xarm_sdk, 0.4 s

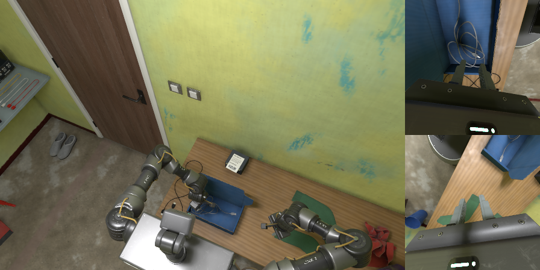R 376 -297 322, -1 16 -99, 71 70 11, 30. L 411 108 137, 11 0 -99, -95 28 -10, 31. Base. Camera -61 -196 1793, 46 25 -85, 41 -91 -5
right.set_servo_cartesian([376.4, -297.1, 322.4, 173.6, -7.0, 135.4])
right.set_gripper_position(235)
left.set_servo_cartesian([410.8, 107.5, 137.3, -174.1, 1.5, -106.3])
left.set_gripper_position(239)
base.move(0.0, 0.0, 0.0)

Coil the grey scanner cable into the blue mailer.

right.set_servo_cartesian([376.7, -298.0, 322.1, 173.6, -7.0, 135.4])
left.set_servo_cartesian([432.6, -0.9, 102.2, -174.2, -0.3, -87.3])
left.set_gripper_position(130)
